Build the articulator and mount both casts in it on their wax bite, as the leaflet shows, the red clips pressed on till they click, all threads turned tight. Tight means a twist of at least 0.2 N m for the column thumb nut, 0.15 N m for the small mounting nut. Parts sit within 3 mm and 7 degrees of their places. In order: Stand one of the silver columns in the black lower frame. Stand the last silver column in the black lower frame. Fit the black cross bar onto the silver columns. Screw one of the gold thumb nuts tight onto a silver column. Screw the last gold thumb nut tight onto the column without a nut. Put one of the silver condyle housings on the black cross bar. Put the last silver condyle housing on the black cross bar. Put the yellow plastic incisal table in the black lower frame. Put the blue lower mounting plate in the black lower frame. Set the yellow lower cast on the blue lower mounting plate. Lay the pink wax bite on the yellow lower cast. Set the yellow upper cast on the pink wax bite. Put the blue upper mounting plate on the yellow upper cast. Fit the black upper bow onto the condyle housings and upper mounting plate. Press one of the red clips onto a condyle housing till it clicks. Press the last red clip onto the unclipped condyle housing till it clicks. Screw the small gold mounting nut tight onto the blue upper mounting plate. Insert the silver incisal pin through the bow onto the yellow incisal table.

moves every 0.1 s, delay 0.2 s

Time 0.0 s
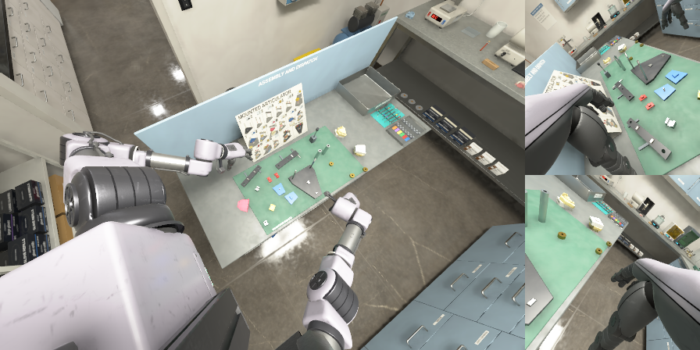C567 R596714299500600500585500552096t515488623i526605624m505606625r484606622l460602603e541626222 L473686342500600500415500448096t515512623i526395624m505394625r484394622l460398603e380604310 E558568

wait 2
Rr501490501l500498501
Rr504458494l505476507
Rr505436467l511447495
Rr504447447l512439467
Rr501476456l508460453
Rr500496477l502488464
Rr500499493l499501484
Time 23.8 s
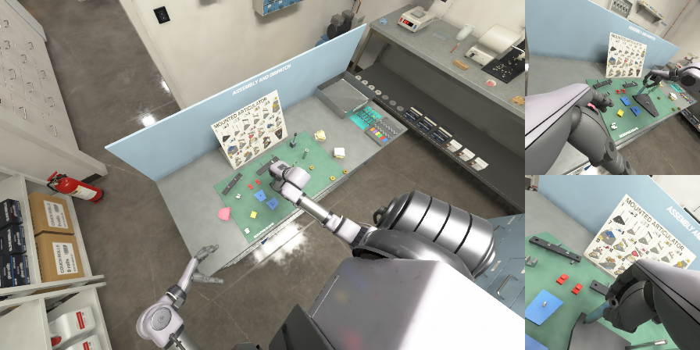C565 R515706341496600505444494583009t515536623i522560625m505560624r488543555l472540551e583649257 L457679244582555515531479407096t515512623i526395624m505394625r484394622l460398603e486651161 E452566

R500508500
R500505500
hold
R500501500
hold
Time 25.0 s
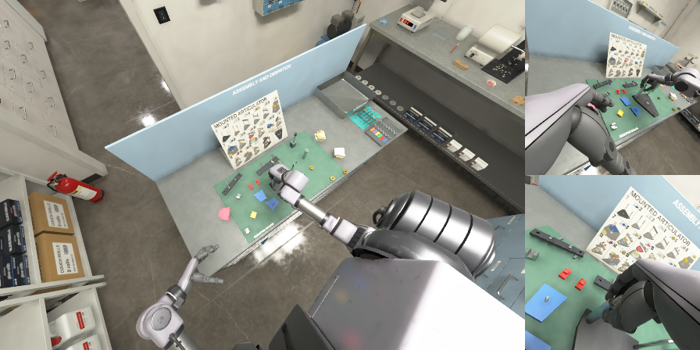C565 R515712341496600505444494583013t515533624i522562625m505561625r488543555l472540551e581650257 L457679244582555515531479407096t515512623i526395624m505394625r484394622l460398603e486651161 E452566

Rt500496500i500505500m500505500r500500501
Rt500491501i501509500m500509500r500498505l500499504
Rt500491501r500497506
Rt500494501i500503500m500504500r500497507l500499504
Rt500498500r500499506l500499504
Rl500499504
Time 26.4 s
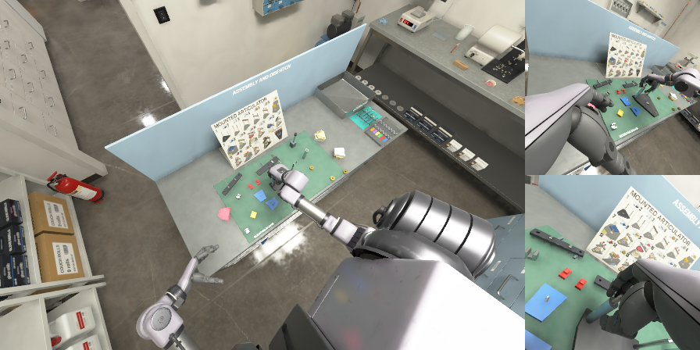C565 R515712341496600505444494583031t515524624i523570625m505570625r489540566l473537559e581650257 L457679244582555515531479407096t515512623i526395624m505394625r484394622l460398603e486651161 E452566

R505479505
R510474510
R521471520
R529473529499500499500
R537480535
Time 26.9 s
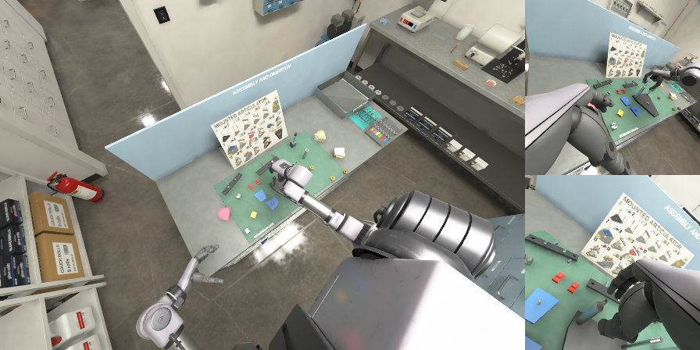C565 R518703344496600505444494583043t515518624i523576625m505576625r489540566l473537559e586648259 L457679244582555515531479407096t515512623i526395624m505394625r484394622l460398603e486651161 E452566

R539487538498500499500
R541494539
R540497540499500499500
R542500540499500499500
R541503540499500499500
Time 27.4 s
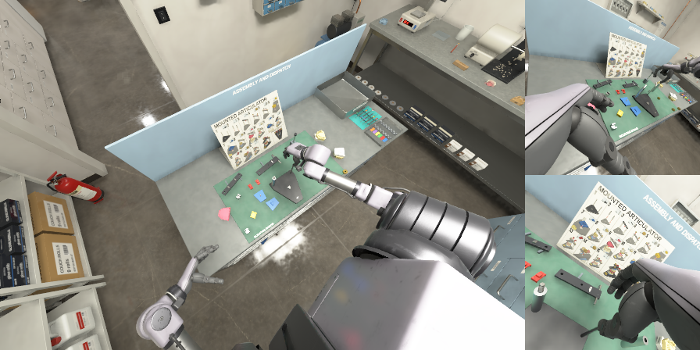C565 R536695360498600503444496583043t515518624i523576625m505576625r489540566l473537559e608633282 L457679244582555515531479407096t515512623i526395624m505394625r484394622l460398603e486651161 E452566

R541508539499500499500
R537513536
R531519530500500499500
R524524523500500499500
R513523513
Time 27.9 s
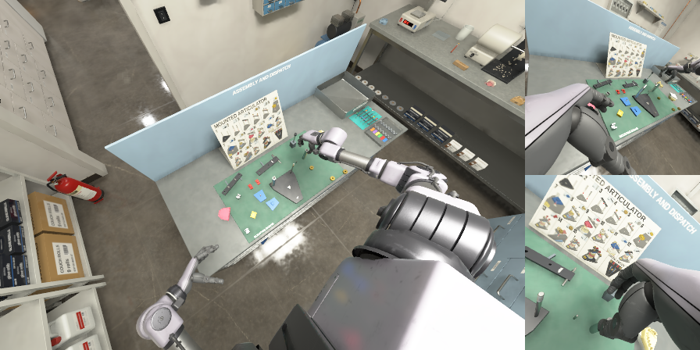C565 R557698380499600500444499583043t515518624i523576625m505576625r489540566l473537559e614619297 L457679244582555515531479407096t515512623i526395624m505394625r484394622l460398603e486651161 E452566

R506520505
R501513501
R500508500
hold
hold
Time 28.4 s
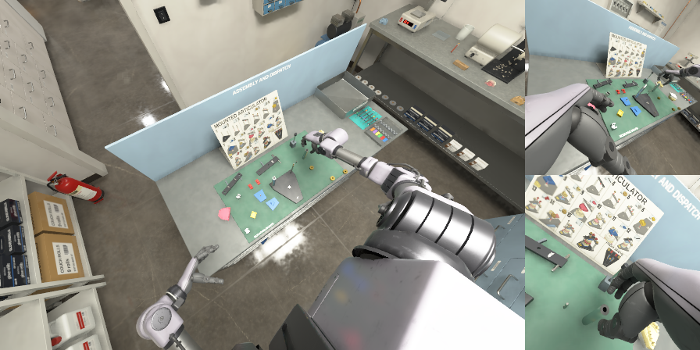C565 R564708386500600500444500583043t515518624i523576625m505576625r489540566l473537559e607625299 L457679244582555515531479407096t515512623i526395624m505394625r484394622l460398603e486651161 E452566

hold
R501506501t500504500i500497500m500497500
R501512501t500507500i499494500m500494500
R500514500t500510500i499491500m500491500
R500512500t500511500i499489500m500489500
R500509500t500510500i499489500m500489500
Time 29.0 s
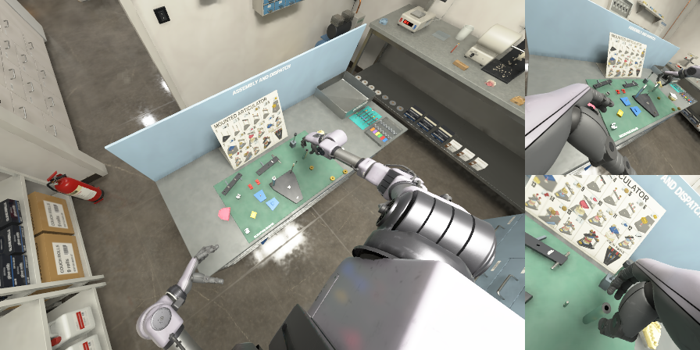C565 R564711387500600500444500583038t515521624i523573625m505573625r489540566l473537559e604627299 L457679244582555515531479407096t515512623i526395624m505394625r484394622l460398603e486651161 E452566

R500506500t500509500m500490500
Rt500502500m500496500
Rt501502499m500499499
Rt502516494i499492497m500494496r500501498l500500498
R500501500t503528488i499486495m500488494r500500497
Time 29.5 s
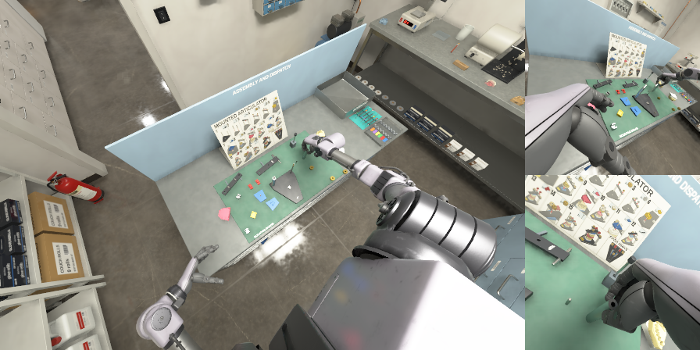C565 R564715387500600500444499583014t515532624i522561625m505560625r489540566l473537559e601630298 L457679244582555515531479407096t515512623i526395624m505394625r484394622l460398603e486651161 E452566

R500501500t504531486i499484493m500486493l500500497
Rt503523491i499487495m500488495r500500497
Rt502520493i499489496m500489496r500500497l500500498
Rl500500498
Rr500500497l500500498
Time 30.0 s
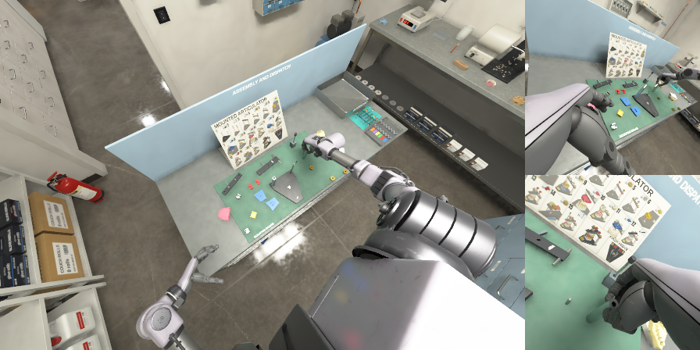C565 R564716387500600500444499583010t515535623i522559625m505560624r489540563l473537557e601630298 L457679244582555515531479407096t515512623i526395624m505394625r484394622l460398603e486651161 E452566

hold
R500500500r500501497l500501498
R500495500t503522491i499489496m500489495l500501498
R500489499t502520492m500490495r500501498
R499478498500501500500
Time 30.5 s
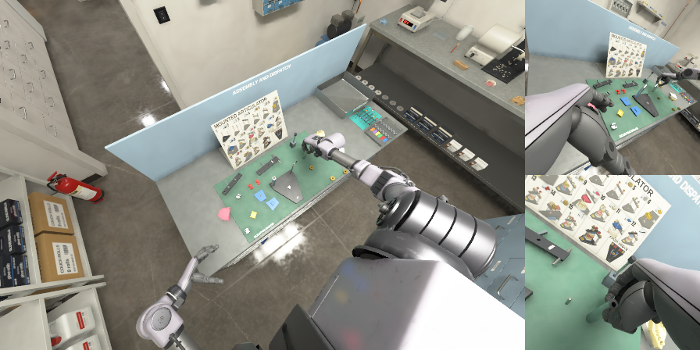C565 R564716387500600501444500583010t515534623i521559625m505559625r489540559l473538554e601630298 L457679244582555515531479407096t515512623i526395624m505394625r484394622l460398603e486651161 E452566

R496470496500503500500r500501499l500501499
R489464488499508500500t503524490i499488495m500488494r500501499
R482461479499513500500t504527488i499486494m500486493r500501499
R477461472500517500500t504530486i499484493m500485492r500501499l500501499
R474461469500519500500i499484494
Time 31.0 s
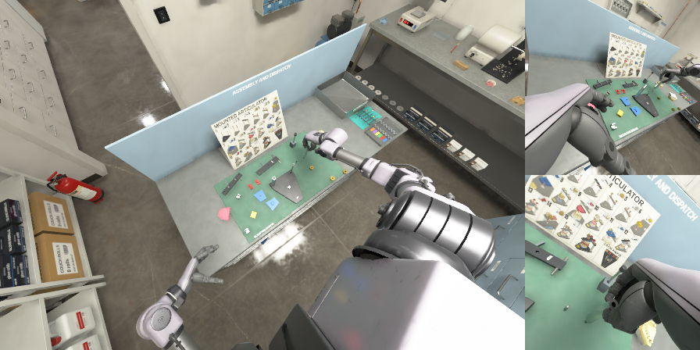C565 R562704384500600500448500586010t515534623i521559625m505559625r488542556l473539552e610623297 L457679244582555515531479407096t515512623i526395624m505394625r484394622l460398603e486651161 E452566

R472463467500520501500
R472465467500520501500
R474470469500517500500t504528487i499485494
R478477474499512500500
R484490482499508500500t504526488i499486494m500486493
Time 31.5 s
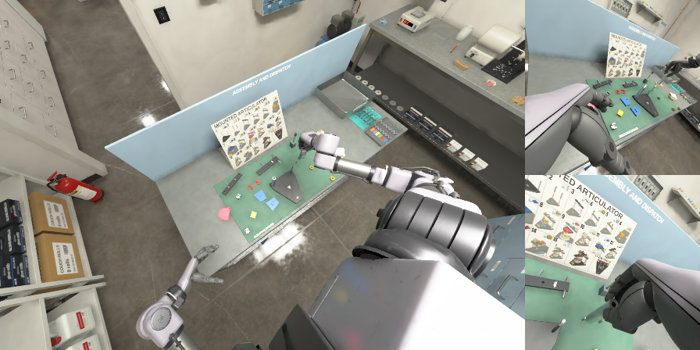C565 R549684368500600501479499598009t514535623i521558625m505559625r488543556l472540551e617620292 L457679244582555515531479407096t515512623i526395624m505394625r484394622l460398603e486651161 E452566

R489501488
R494506493t504525489
R498505498
hold
R500501500500501500500
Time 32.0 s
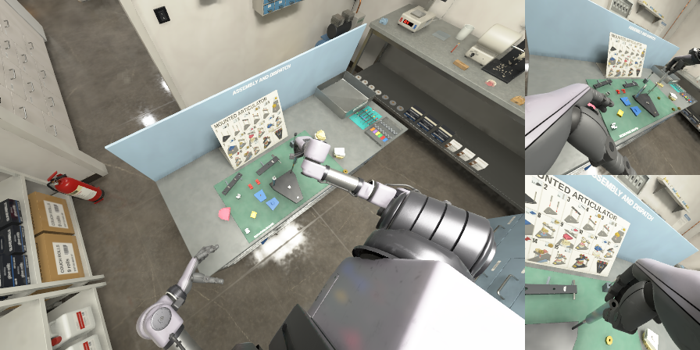C565 R541679360500600500492500600009t514535623i521558625m505559625r488543556l472540551e609631284 L457679244582555515531479407096t515512623i526395624m505394625r484394622l460398603e486651161 E452566

hold
hold
R500502500502500499500t503522491i499488495m500488494
R499504499503500499500t503517494i499491497m500491496
R499506498503500499500
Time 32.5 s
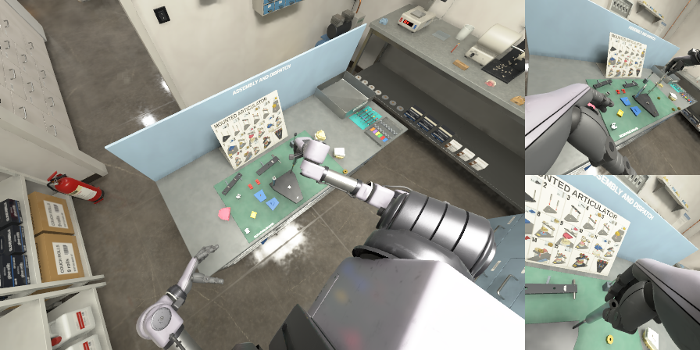C565 R541680360500600500493500600009t515535623i521558625m505559625r488543556l472540551e608632283 L457679244582555515531479407096t515512623i526395624m505394625r484394622l460398603e486651161 E452566

R500506500
R500505500
R500504500
Rt502519493i499490496m500490496
R500501500t502520492i499489496m500490495
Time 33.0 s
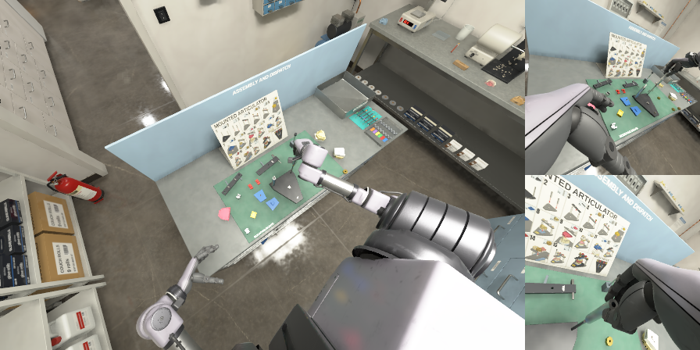C565 R541683359501600504493496600010t515534623i521559625m505559625r488543556l472540551e605636279 L457679244582555515531479407096t515512623i526395624m505394625r484394622l460398603e486651161 E452566

hold
Rm500489495
hold
R500505501
R500511501
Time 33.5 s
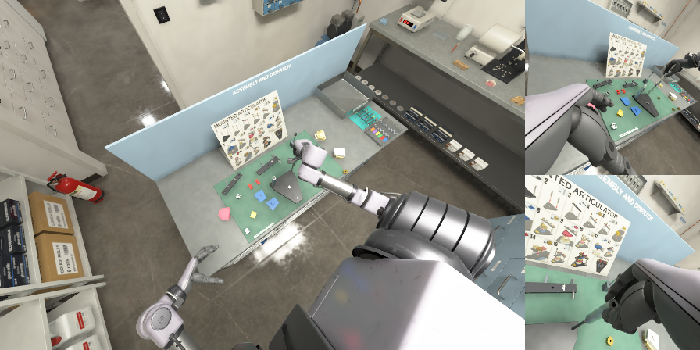C565 R541683359501600504493496600010t515534623i521559625m505559625r488543556l472540551e605636279 L457679244582555515531479407096t515512623i526395624m505394625r484394622l460398603e486651161 E452566

R499519500499500500500
R500525499
R500531499
R500535500t503522491i499488495
R500535500
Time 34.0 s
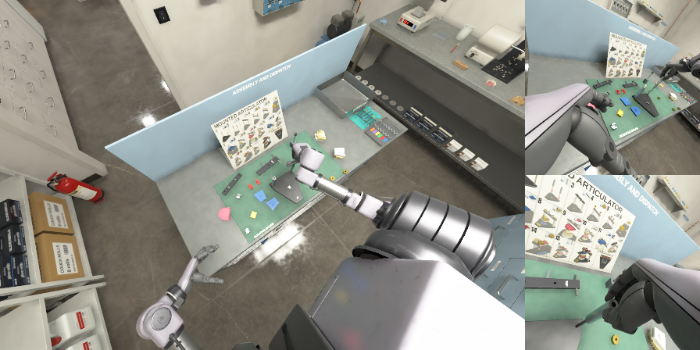C565 R541692359501600503493497600010t515534623i521559625m505559625r488543556l472540551e601639276 L457679244582555515531479407096t515512623i526395624m505394625r484394622l460398603e486651161 E452566

R500531500t503525490i499487495m500487494
R500526500t503528488i499485494m500485493
R500520500t504529486m500485492
R501514500t504526489i499486495m500486493
R501508500t503519493i499490496m500489495
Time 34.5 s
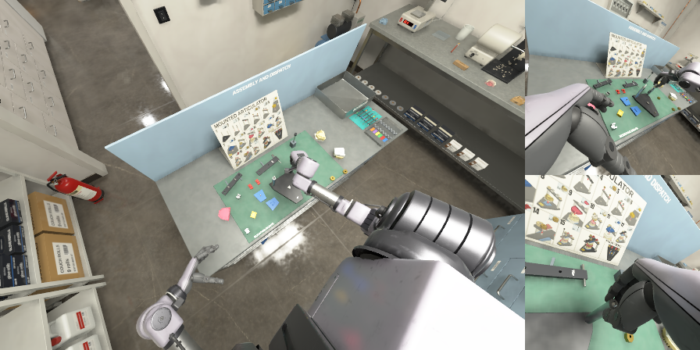C565 R541707360501600503493497600010t515534623i521558625m505559625r488543556l472540551e593644271 L457679244582555515531479407096t515512623i526395624m505394625r484394622l460398603e486651161 E452566

R500505500
R500503500t502518493i499490496m500490495
Rt502518494i499491497
Rt503520492i499490496m500489495
Rt503525490i499487495m500487494
R500501500t504529487i499485494m500486493
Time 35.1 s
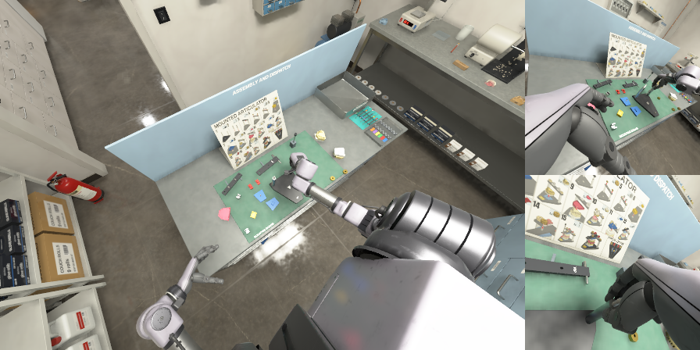C565 R541712360501600503493497600010t515534623i521558625m505559624r488543556l472540551e591645270 L457679244582555515531479407096t515512623i526395624m505394625r484394622l460398603e486651161 E452566

Rt503523491i499489496m500489495
Rt501508498i500496499m500496499
Rt500499500i500501500m500501500
Rt500499500
Rt500499500i500501500m500501500
Ri500501500m500501500
Rt500498500i500503500m500503500
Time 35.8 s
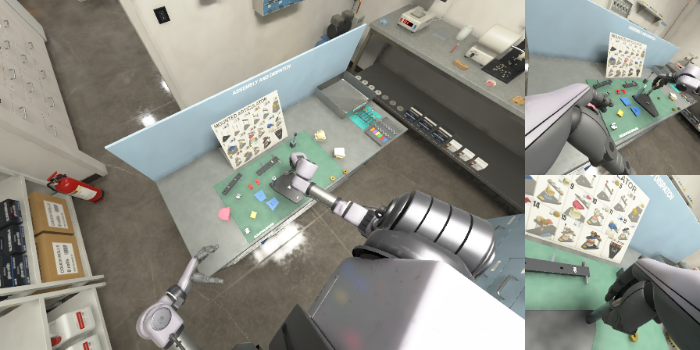C565 R541712360501600503493497600013t515532624i522560625m505561625r488543556l472540551e591645270 L457679244582555515531479407096t515512623i526395624m505394625r484394622l460398603e486651161 E452566

Rt500493500i501509500m500508500r500499503l500499502
Rt500491500r500499505l501498505
Rt500494500r500499505l501498507
Rt500498500r500499506
Rr500499505l500500504
Rr500499504l500500502
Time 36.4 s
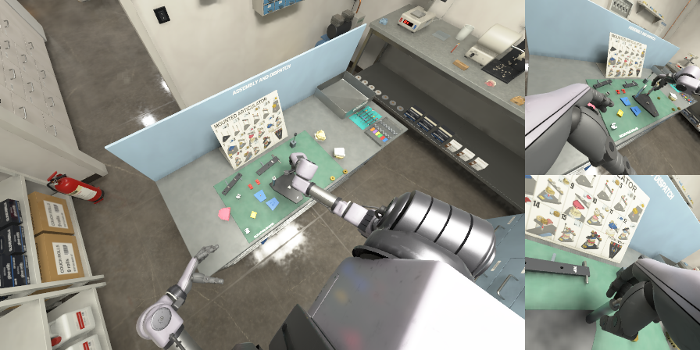C565 R541712360501600503493497600030t515524624i522569625m505569625r488542560l473538556e591645270 L457679244582555515531479407096t515512623i526395624m505394625r484394622l460398603e486651161 E452566

Rr500499503
hold
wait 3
R500495500t500496500i500505500m500505500
R498489499500499500500t500495500i501506500m500506500
R494481499500498500500
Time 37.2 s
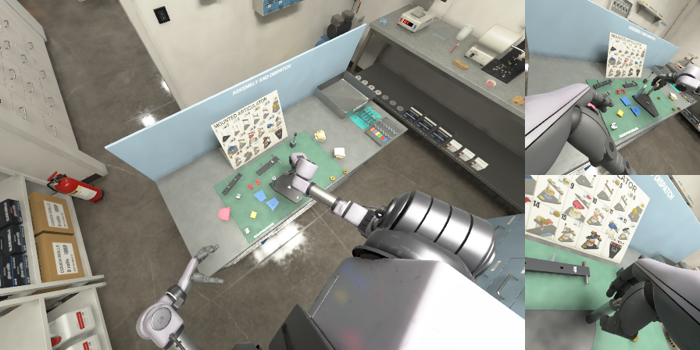C565 R541712360501600503493497600030t515524624i522569625m505569625r489540566l473538559e591645270 L457679244582555515531479407096t515512623i526395624m505394625r484394622l460398603e486651161 E452566

R487476497500496500500
R474475495500493500500
R462478493500491500500
R452482492500489500500
R450487491499488500500
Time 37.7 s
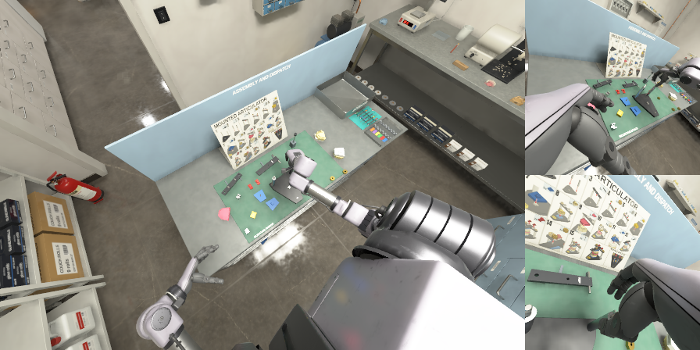C565 R533701358501600504485497599041t514519624i523575625m505575625r489540566l473538559e591645270 L457679244582555515531479407096t515512623i526395624m505394625r484394622l460398603e486651161 E452566

R449492491499487500500
R448495491499486500500
R446497491500485501500
R446499490500484501500
R448502490499484500500
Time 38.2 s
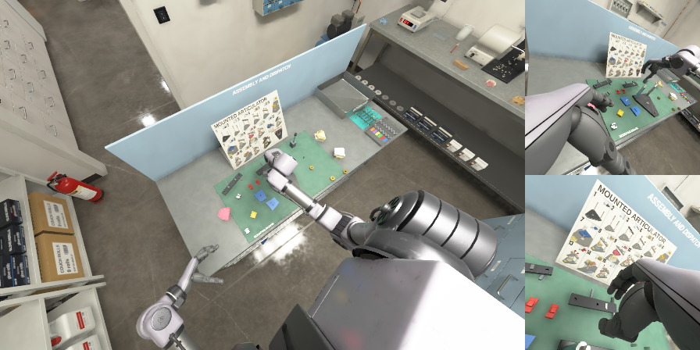C565 R507696354501600503463498593041t514519624i523575625m505575625r489540566l473538559e570651267 L457679244582555515531479407096t515512623i526395624m505394625r484394622l460398603e486651161 E452566

R448504491499485500500
R448507491500485501500
R448512490500485501500
R451518491499486501500
R454524492499487500500
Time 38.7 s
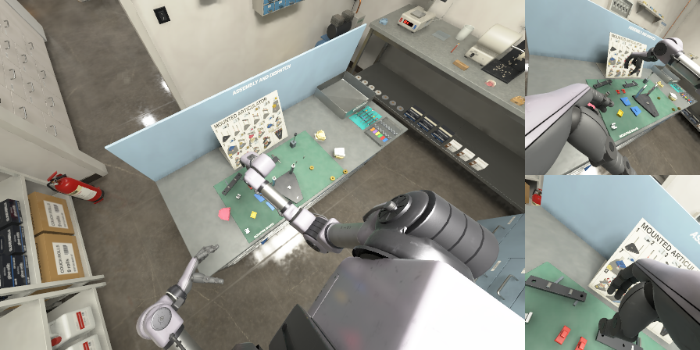C565 R479698349499600502439498579041t514519624i523575625m505575625r489540566l473538559e547652266 L457679244582555515531479407096t515512623i526395624m505394625r484394622l460398603e486651161 E452566

R463532493500488500500
R470539494500489501500
R482538497500492501500
R490535499500494501500
R496527500500497500500
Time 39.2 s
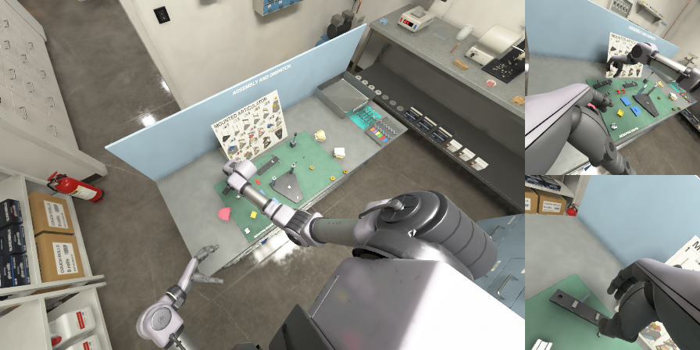C565 R459714346499600501423499563041t514519624i523575625m505575625r489540566l473538559e531647271 L457679244582555515531479407096t515512623i526395624m505394625r484394622l460398603e486651161 E452566

R500521500500498500500
R500512500
R501507500
hold
hold
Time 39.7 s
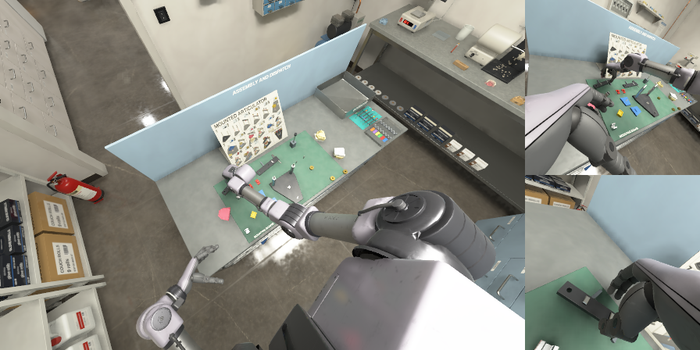C565 R457725345499600501420499559041t514519624i523575625m505575625r489540566l473538559e526645276 L457679244582555515531479407096t515512623i526395624m505394625r484394622l460398603e486651161 E452566

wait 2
R500507499
R499514499
R499516499
R499514500
R500510500
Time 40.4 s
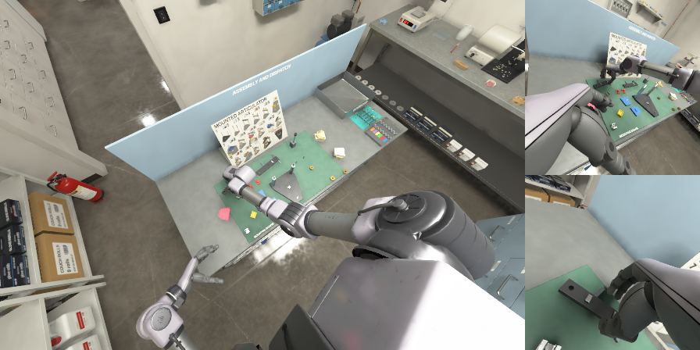C565 R457728345499600501420499560041t514519624i523575625m505575625r489540566l473538559e525644278 L457679244582555515531479407096t515512623i526395624m505394625r484394622l460398603e486651161 E452566

R500507500
R500503500
R500501500
hold
hold
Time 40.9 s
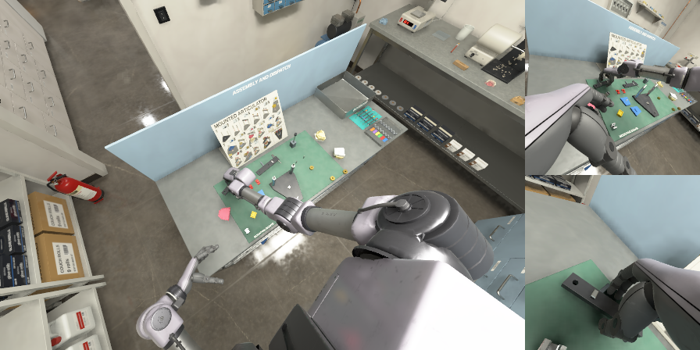C565 R457733345499600501420498560041t514519624i523575625m505575625r489540566l473538559e522642281 L457679244582555515531479407096t515512623i526395624m505394625r484394622l460398603e486651161 E452566

hold
Rt501501500i500499500m500499500
Rt501505500i500496500m500495500
Rt500508500i499492500m500492500
Rt500511500i499490500m500490500
Rt500509500i499490500m500490500
Rt500502500i500496500m500495500
Rt501503499i500498499m500498499
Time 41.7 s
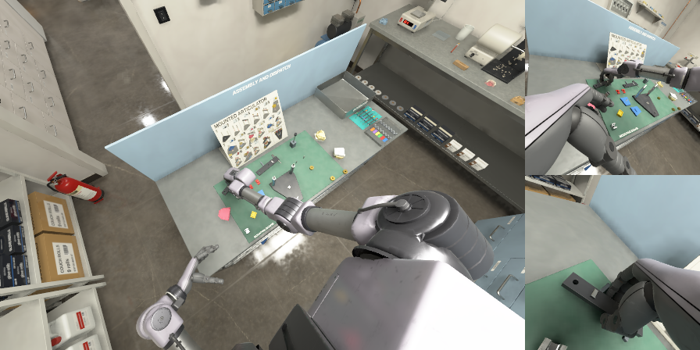C565 R457733345499600501420498560024t515527624i522566625m505566625r489540566l473538559e523642280 L457679244582555515531479407096t515512623i526395624m505394625r484394622l460398603e486651161 E452566

Rt502518494i499493497m500492496r500500497l500500498
Rt503530488i499486495m500487493
Rt503532487i499484495m500485493r500500497l500500497
Rt503532487i499483495m500484493r500500497
Rt504531487r500500497l500500498
